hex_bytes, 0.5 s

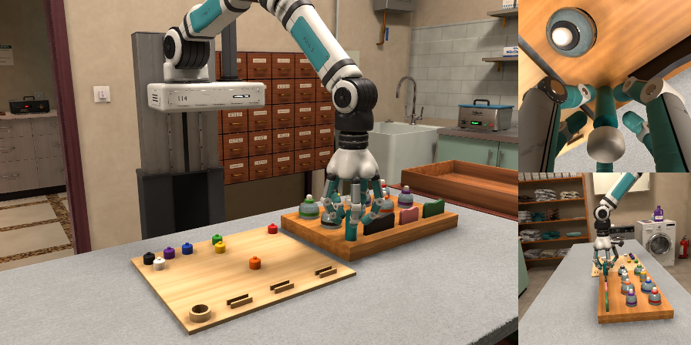R 191 297 847, 1 100 0, 53 0 -85, 42, tips 0 -28 147, 27 -9 147, 17 24 147, -17 24 146, -27 -9 146. Base. Camera 382, 0 23 97, 100 1 0

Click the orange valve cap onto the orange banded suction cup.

7EF809803800800800BE5800800800800800800800800800800800800800800800800800800
